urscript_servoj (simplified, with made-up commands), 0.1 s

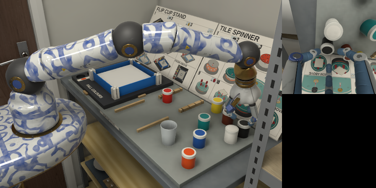R joints 43 64 20 45 -6 62 -106, 645 -355 92, 28 7 -96, 28 95 15, 51, tips 0 -34 146, 29 17 147, -29 17 147. Torso joints 572. Base. Camera -85 -847 644, 47 73 -49, 83 -56 -3
servoj([0.7551, 1.1141, 0.3505, 0.7779, -0.1047, 1.0841, -1.8508])
rq_move(163)
set_thumb([0.000, -0.034, 0.146])
set_index([0.029, 0.017, 0.147])
set_middle([-0.029, 0.017, 0.147])
set_torso([0.572])
set_base([0.000, 0.000, 0.0000])

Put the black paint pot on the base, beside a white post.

servoj([0.7545, 1.1098, 0.3496, 0.7861, -0.1057, 1.0765, -1.8486])
set_index([0.029, 0.017, 0.146])
set_middle([-0.030, 0.018, 0.146])
set_base([0.000, 0.000, -0.0002])
